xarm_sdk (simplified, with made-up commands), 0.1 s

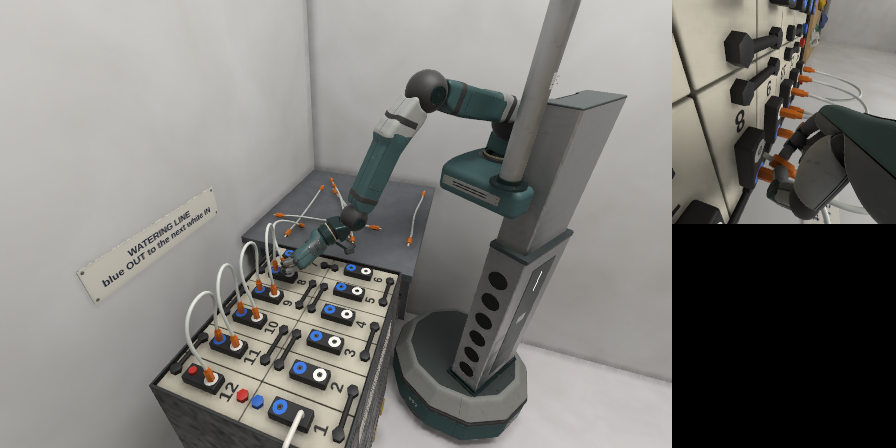R 221 693 907, 66 51 -55, -58 81 7, 3, tips 16 33 107, 19 56 110, 6 46 62. Base. Camera -427 950 1479, 70 -47 -54, -56 -83 -1
arm.set_servo_cartesian([221.3, 693.0, 907.5, 172.7, 56.3, -150.7])
arm.set_gripper_position(23)
arm.move_thumb(16.3, 33.0, 107.1)
arm.move_index(18.8, 55.8, 110.2)
arm.move_middle(6.0, 45.5, 62.2)
base.move(0.0, 0.0, 0.0)

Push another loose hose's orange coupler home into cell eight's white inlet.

arm.set_servo_cartesian([219.4, 692.4, 903.8, 172.7, 56.3, -150.4])
arm.set_gripper_position(0)
arm.move_thumb(14.0, 42.4, 100.3)
arm.move_index(22.4, 37.3, 95.7)
arm.move_middle(6.0, 45.2, 61.5)
base.move(-0.1, 0.0, 0.0)
